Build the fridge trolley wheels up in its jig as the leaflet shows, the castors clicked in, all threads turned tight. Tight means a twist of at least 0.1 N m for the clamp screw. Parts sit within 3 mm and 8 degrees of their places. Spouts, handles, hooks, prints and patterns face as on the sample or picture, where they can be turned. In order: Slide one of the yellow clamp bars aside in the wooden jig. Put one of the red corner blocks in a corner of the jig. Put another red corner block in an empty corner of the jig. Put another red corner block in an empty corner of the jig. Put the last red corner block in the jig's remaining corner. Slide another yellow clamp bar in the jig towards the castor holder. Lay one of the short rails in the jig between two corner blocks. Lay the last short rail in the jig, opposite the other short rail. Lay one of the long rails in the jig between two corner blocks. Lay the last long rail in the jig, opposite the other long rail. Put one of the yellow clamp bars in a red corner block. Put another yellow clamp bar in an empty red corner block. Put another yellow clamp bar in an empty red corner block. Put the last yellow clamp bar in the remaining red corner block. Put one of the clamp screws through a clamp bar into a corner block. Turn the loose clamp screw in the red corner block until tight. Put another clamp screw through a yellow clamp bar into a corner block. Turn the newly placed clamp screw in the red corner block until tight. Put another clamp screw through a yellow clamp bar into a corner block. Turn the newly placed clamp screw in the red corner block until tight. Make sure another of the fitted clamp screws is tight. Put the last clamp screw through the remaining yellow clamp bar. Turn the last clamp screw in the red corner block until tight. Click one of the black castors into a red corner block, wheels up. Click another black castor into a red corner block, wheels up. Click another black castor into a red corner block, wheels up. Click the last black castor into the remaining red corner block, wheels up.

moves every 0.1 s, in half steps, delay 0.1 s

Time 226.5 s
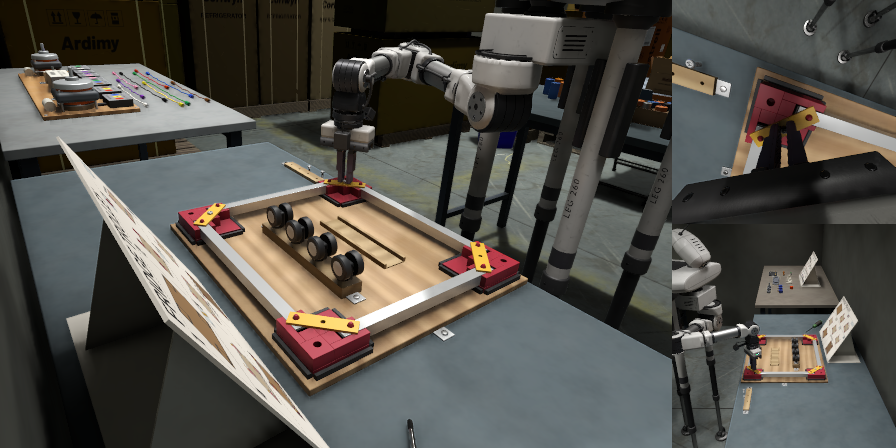C527 R509596494500600501583501444010e554537572

R500500500500612500500
R498500500500614500500
R498500500500614500500
R498500500500614500500
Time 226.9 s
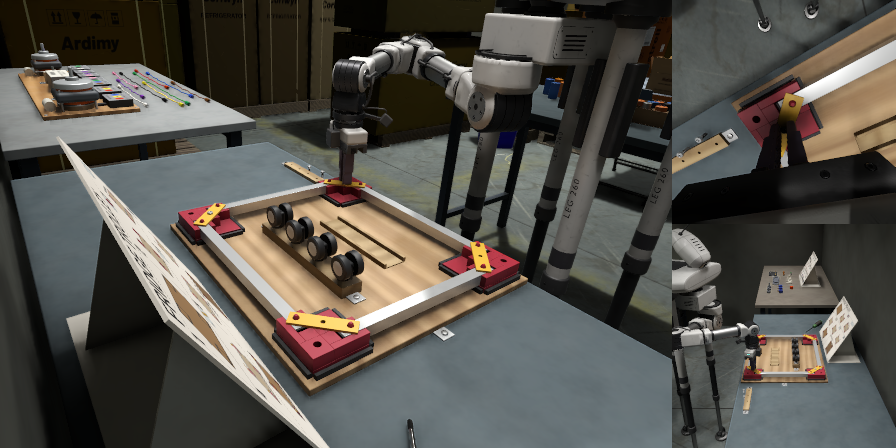C527 R509596494500600500514500401010e555532571

R498500500502614500500
R500500500502614500500e501476496
R500500500500612502500
R500500500500612502500
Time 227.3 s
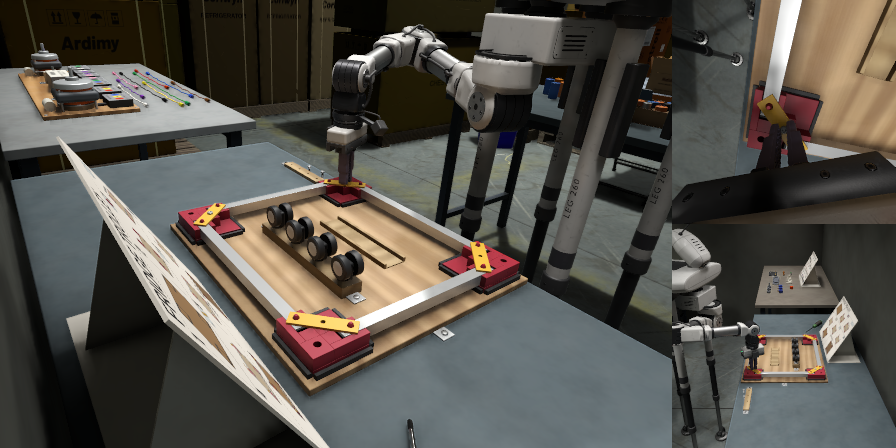C527 R508596493499600500437500423010e556527570

R500500502502614500500
R500500502500608498510
R500500502500580500508e503484495
R500500502500550500500
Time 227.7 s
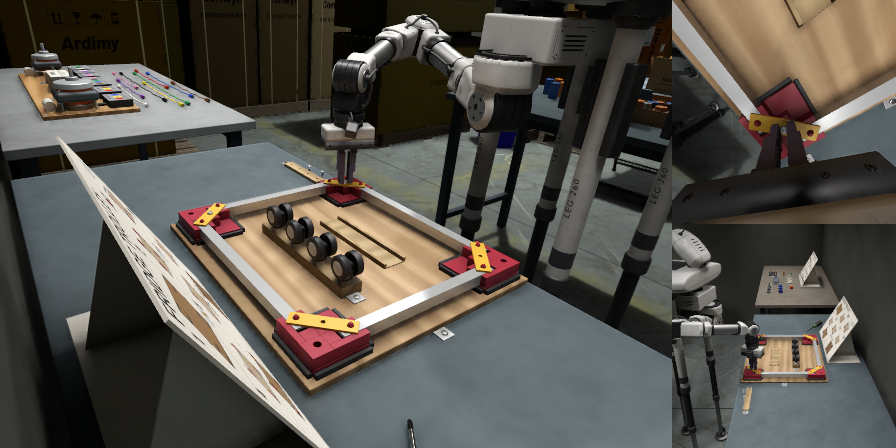C527 R508596494499600500401499485010e557521569

R500500500500524500500
hold
hold
hold
hold
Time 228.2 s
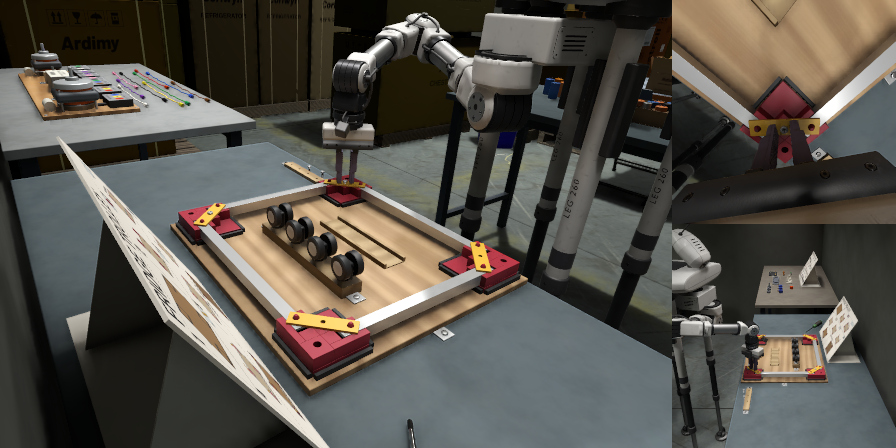C527 R508596494499600500400499496018e557521569

hold
R500500500500454500500
R500500500500406500500
R500500500500388500500
R500500500500388500500
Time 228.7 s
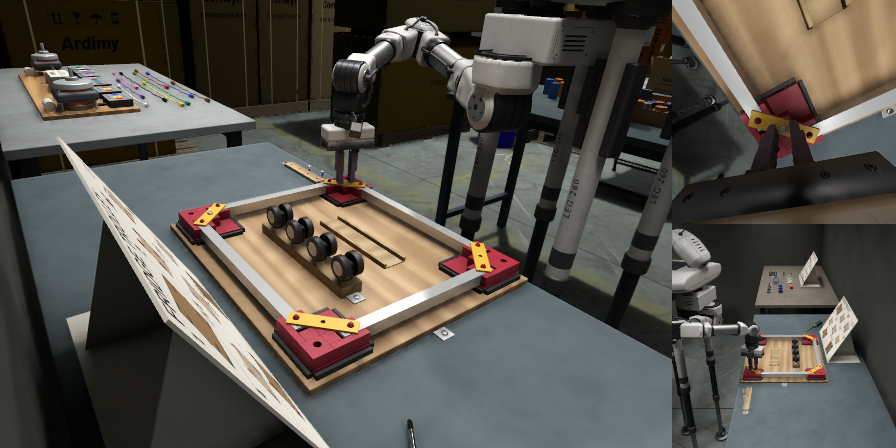C527 R508596494499600500416499445018e556525570

R500500500500386500500
R500500500500386500500
R500500500500386500500
R500500500500386500500e495532505
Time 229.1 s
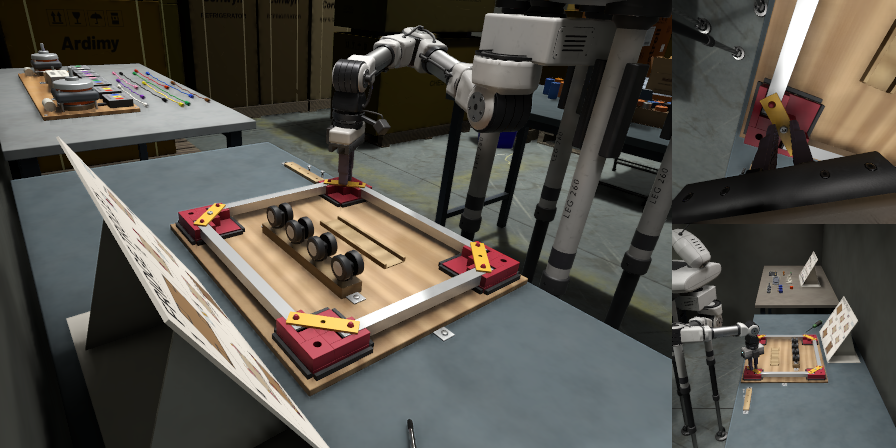C527 R508596494500600500484500401018e555530571

R500500500500388500500
R500500500500388500500
R500500500500386500500
R500500500500386500500
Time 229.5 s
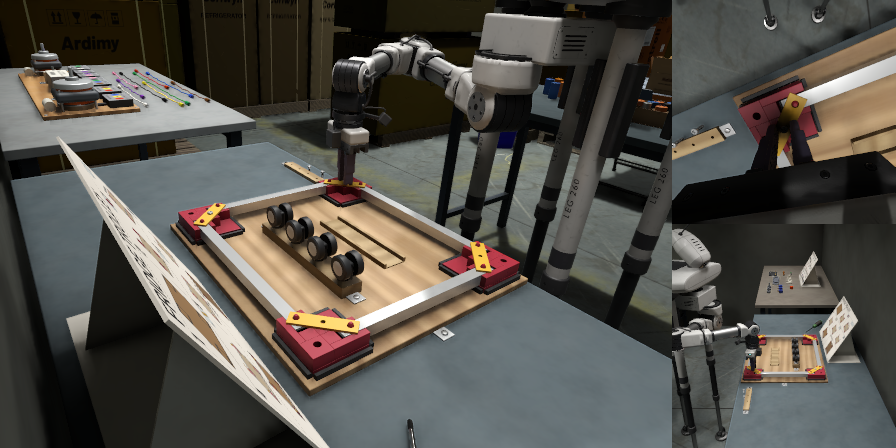C527 R509596494500600501562501422018e554536572

R500500500500386500500
R500500498500386500500
R500500500500388500500
R500500500500388500500
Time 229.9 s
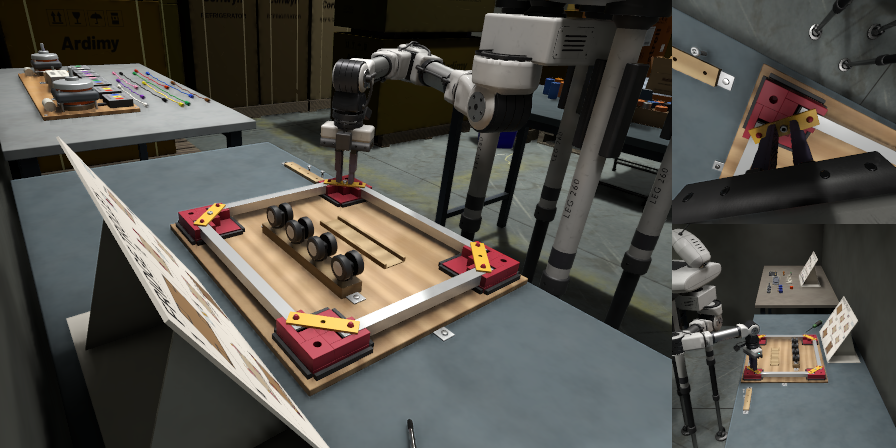C527 R508596493499600501600501493018e554540572

R500500500500386500500
R500500500500386500500
R500500500500388500500
R500500500500388500500
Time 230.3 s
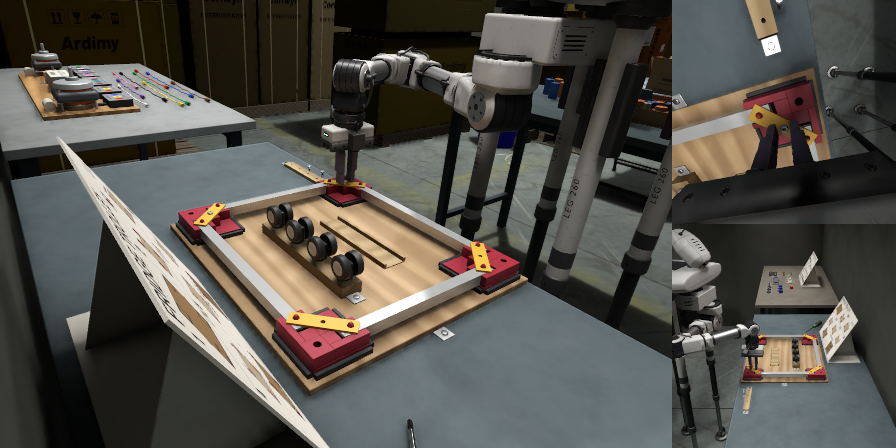C527 R509596494499600501572500569018e553544572

R500500500500386500500
R498500500500386500500
R498500500500386500500e496522499
R500500500502388500500
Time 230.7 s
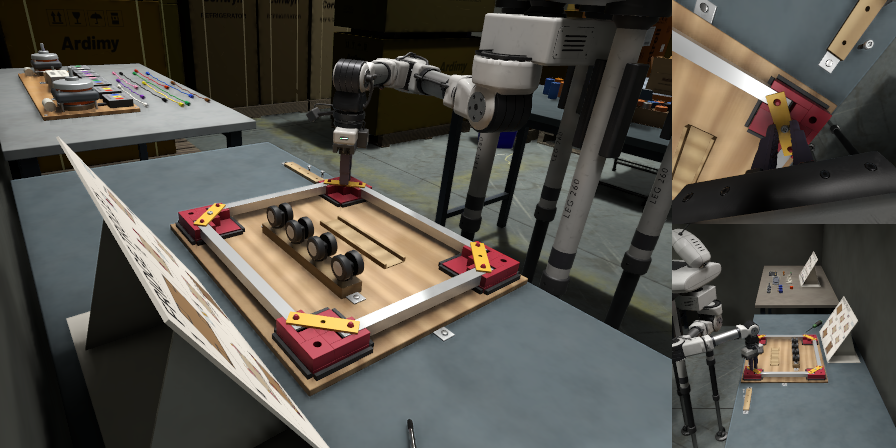C527 R508595494499600500497500600018e553547572

R500502500502388500500
R500500500500392500482
R500500500500418500500
R500500500500450500500
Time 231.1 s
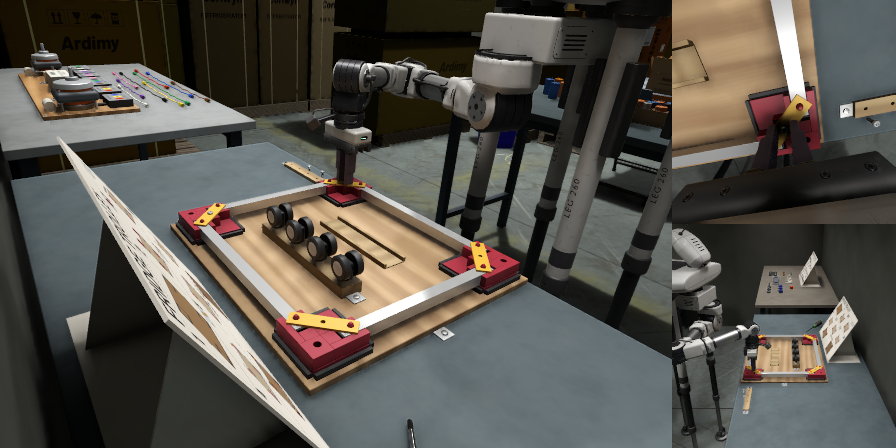C527 R508596494499600500431499572018e553550572

R500500500500478500500
R500500500
hold
hold
hold
